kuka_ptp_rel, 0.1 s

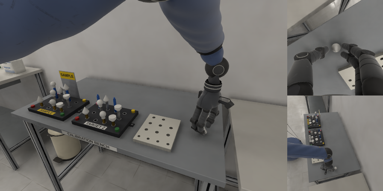R joints -40 119 14 81 -64 27 -49, 688 -807 38, 0 1 -100, -87 50 0, 36, tips 0 -30 176, 15 28 178, -15 29 178. Torso joints 603. Base. Camera 101 -799 462, 81 38 -45, 42 -91 -2

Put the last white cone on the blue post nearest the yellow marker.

PTP_REL {A1 -0.50, A2 0.01, A3 0.13, A4 -0.15, A5 0.35, A6 -0.05, A7 0.09}
GRIP(30.2)
SET_thumb({thumb_x 0.0, thumb_y 3.6, thumb_z 0.0})
SET_index({index_x 0.0, index_y -3.5, index_z 0.1})
SET_middle({middle_x 0.0, middle_y -5.1, middle_z 0.1})
